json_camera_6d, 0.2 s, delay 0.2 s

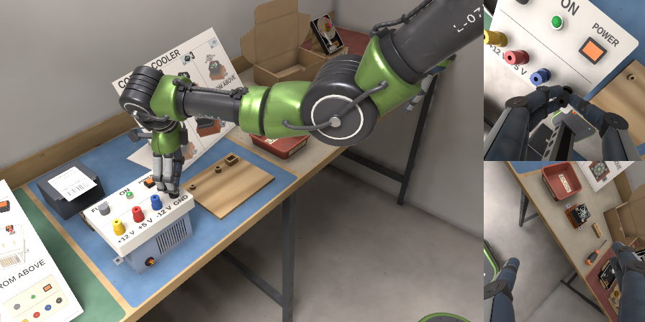R 396 -200 980, -39 41 83, -25 -91 33, 126, tips 0 -75 146, 12 74 147, -12 74 147. L -151 52 842, 1 90 44, 24 -42 87, 7, tips 0 13 145, 12 -10 146, -12 -11 146. Base. Camera 703, -7 -78 -63
{"right": {"position": [0.396, -0.200, 0.980], "rotation": [-0.888, 0.073, -0.454, -0.246, -0.910, 0.335], "gripper": 0.126, "thumb": [0.000, -0.075, 0.146], "index": [0.012, 0.074, 0.147], "middle": [-0.012, 0.074, 0.147]}, "left": {"position": [-0.151, 0.052, 0.842], "rotation": [-0.971, -0.098, 0.219, 0.239, -0.425, 0.873], "gripper": 0.007, "thumb": [0.000, 0.013, 0.145], "index": [0.012, -0.010, 0.146], "middle": [-0.012, -0.011, 0.146]}, "base": [0.000, 0.000, 0.000]}

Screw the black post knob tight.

{"right": {"position": [0.396, -0.200, 0.980], "rotation": [-0.888, 0.073, -0.454, -0.246, -0.910, 0.334], "gripper": 0.126, "thumb": [0.000, -0.075, 0.146], "index": [0.012, 0.074, 0.147], "middle": [-0.012, 0.074, 0.147]}, "left": {"position": [-0.148, 0.053, 0.840], "rotation": [-0.301, -0.584, 0.754, 0.942, -0.057, 0.332], "gripper": 0.000, "thumb": [0.000, 0.001, 0.140], "index": [0.012, -0.003, 0.143], "middle": [-0.012, -0.004, 0.143]}, "base": [0.000, 0.000, 0.000]}
